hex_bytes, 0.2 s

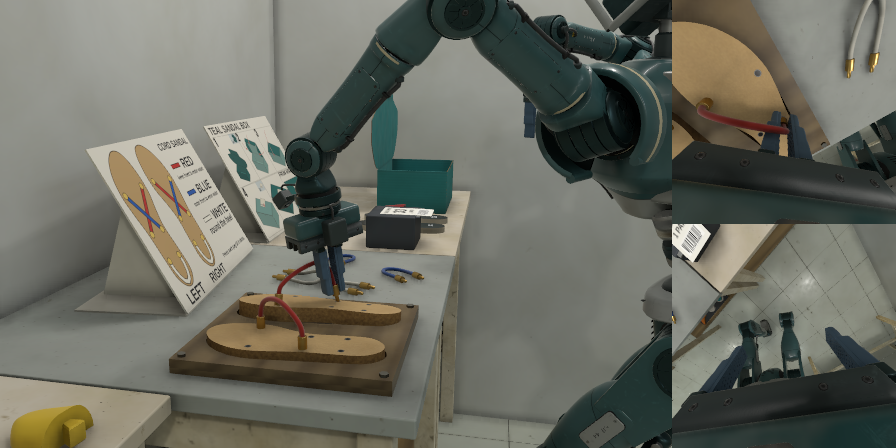R 448 115 1466, 0 100 0, 68 0 74, 110. L -5 317 1002, 15 98 8, 84 -17 52, 11. Base. Camera 375, 0 21 98, 100 0 0

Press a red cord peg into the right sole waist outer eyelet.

8008008008008008000007EB81983195581F801FFF800800800
